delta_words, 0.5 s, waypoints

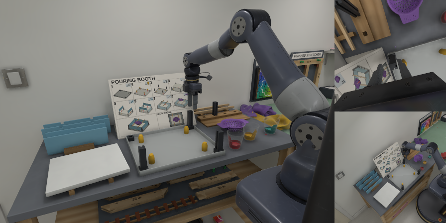R 116 317 962, 2 100 1, 34 0 -94, 42. Base. Camera 443, -1 34 94, 100 4 0

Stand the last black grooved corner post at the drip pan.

R right 145 down 2 away 125 tipaway 4 tipright 10 B500500500
